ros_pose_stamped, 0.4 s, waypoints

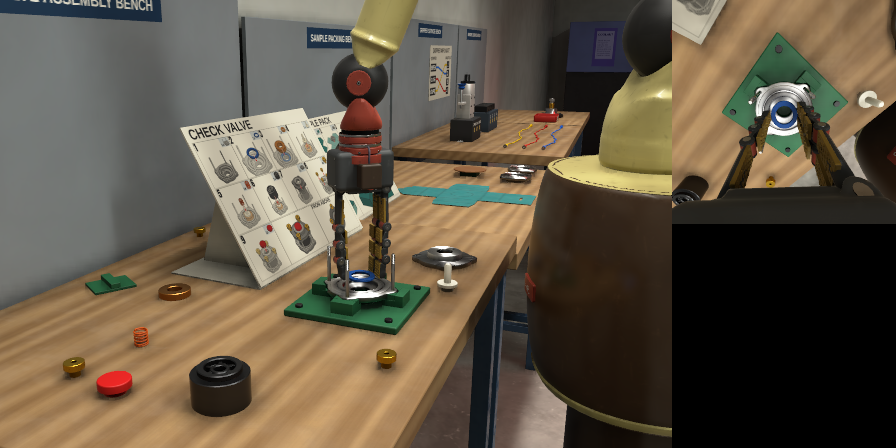R 465 7 68, -1 0 -100, -91 -40 0, 43. Base. Camera 424 967 390, 8 -96 -26, -100 -8 0
pose: {position: {x: 0.4651, y: 0.0070, z: 0.0681}, orientation: {x: 0.838, y: -0.546, z: -0.004, w: 0.000}}
gripper: {position: 0.0431}
base: {forward: 0.0000, left: 0.0000, turn_left: 0.000}

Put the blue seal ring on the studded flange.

pose: {position: {x: 0.4638, y: 0.0073, z: 0.0553}, orientation: {x: 0.838, y: -0.546, z: -0.002, w: -0.001}}
gripper: {position: 0.0428}
